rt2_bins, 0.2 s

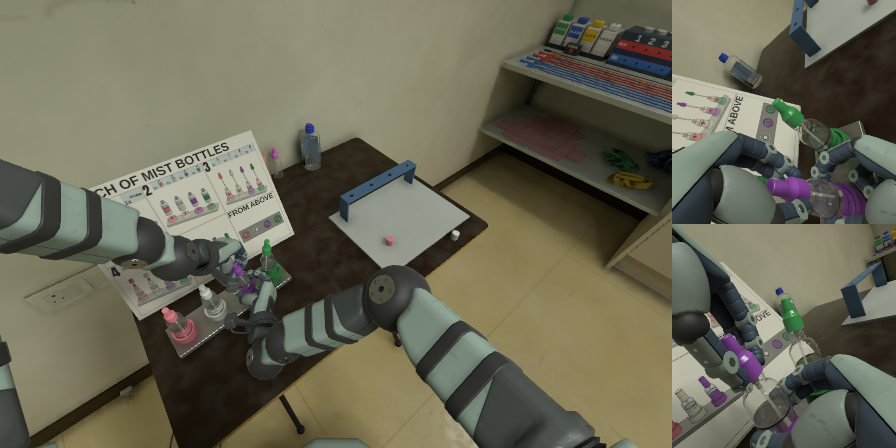R 493 216 54, 55 80 -25, 82 -57 0, 26, tips 13 19 105, 20 58 105, 5 58 105, -8 35 47. L 491 218 108, 0 1 -100, -98 22 0, 14, tips 13 -26 104, 20 -54 105, 5 -53 105, -8 -35 48. Base. Head 0 48. Camera 133 0 660, 67 0 -75, 0 -100 0

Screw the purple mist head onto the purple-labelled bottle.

0 128 129 128 128 128 128 219 128 128 128 128 128 128 128 128 128 128 128 128 129 129 127 128 128 54 255 128 127 128 128 128 128 128 128 128 128 128 128 128 128 128 128 128
